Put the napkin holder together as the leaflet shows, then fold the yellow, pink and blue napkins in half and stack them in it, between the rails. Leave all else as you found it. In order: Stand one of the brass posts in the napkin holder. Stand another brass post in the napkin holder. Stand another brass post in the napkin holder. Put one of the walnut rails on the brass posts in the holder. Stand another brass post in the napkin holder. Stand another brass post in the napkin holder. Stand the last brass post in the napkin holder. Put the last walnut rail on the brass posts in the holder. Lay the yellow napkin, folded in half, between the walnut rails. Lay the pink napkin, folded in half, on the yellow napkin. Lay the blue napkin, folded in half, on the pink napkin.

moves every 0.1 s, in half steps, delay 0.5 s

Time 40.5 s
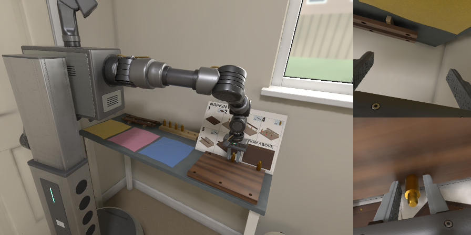C522 R578635449506599510415500552034e545529401 L383617558544550575412506548110e326618453

R454454523
R426474541
R408490552
R403498557
R406500556
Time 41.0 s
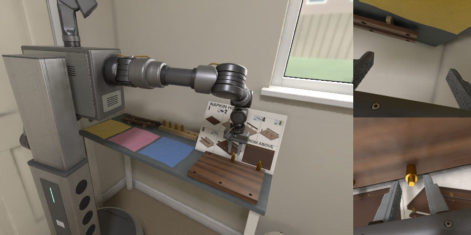C522 R577624449506599511415500552034e543527397 L383617558544550575412506548110e326618453

R406500556
R408500556
R408500561
R412502565
R416502571
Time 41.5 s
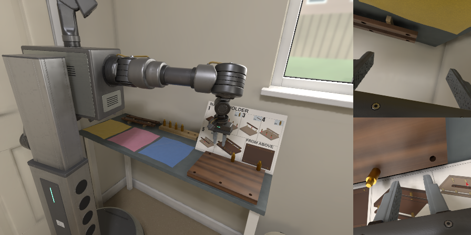C522 R557619460508599511415501552034e543526396 L383617558544550575412506548110e326618453

R423502577e519524610
R425502580e514516623
R428500584e504508634
R432502585e497496635
R433502588e488478640
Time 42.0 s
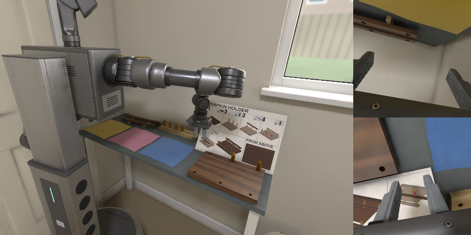C522 R533619476507599511415501552034e549532416 L383617558544550575412506548110e326618453

R437504588e478468638
R445506591e470476627
R456512594e467494608
R479520594e468510582
R503530589e474514561
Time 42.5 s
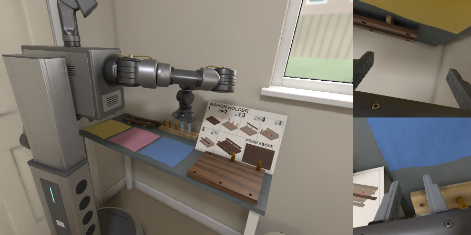C522 R516620495507599511415501552034e550534443 L383617558544550575412506548110e326618453

R524536582
R537540572
R534540555e487536518
R524534538e490532513
R518532524e495522506
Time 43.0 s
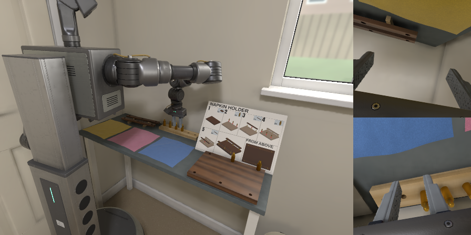C522 R506623518507599510415501552034e543531473 L383617558544550575412506548110e326618453

R514526517
R508520512
R506514507
R503508503
hold
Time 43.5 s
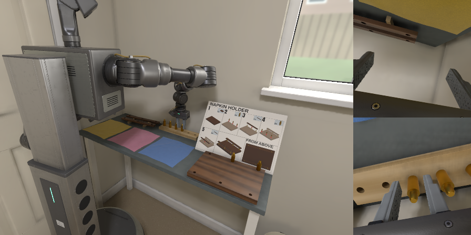C522 R513633533507599510415501552034e539537481 L383617558544550575412506548110e326618453

R500500500
hold
hold
R500500500500500500466
R498502499
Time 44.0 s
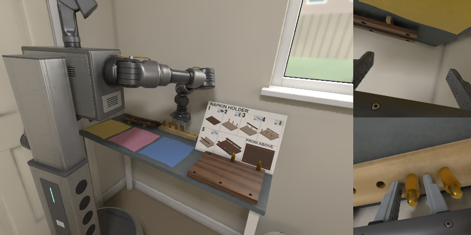C522 R515637536507599510415500552034e537540482 L383617558544550575412506548110e326619453

hold
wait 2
R500496500
R500490500
R500482500
R500474500
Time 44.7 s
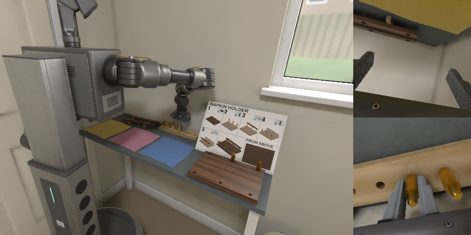C522 R515637536507599511415500552018e537540482 L383617558544550575412506548110e326619453

R500468500499500502500
R499464497
R490468484
R479472468
R467480447
R459490432
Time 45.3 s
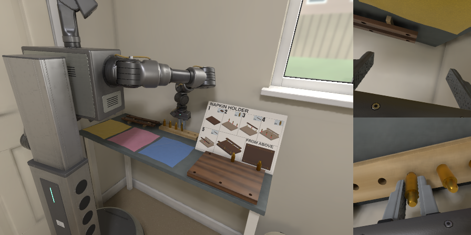C522 R515632535507599510415500552018e538537481 L383617558544550575412506548110e326619453

R455496422e512500475
R459496417e516496470
R476496414e518496460
R496498410
R521498408
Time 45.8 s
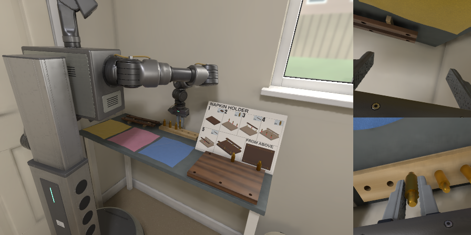C522 R510626528506599510415500552018e540535478 L383617558544550575412506548110e326619453

R542498409
R557500414
R566500420
R572500425
R575498429
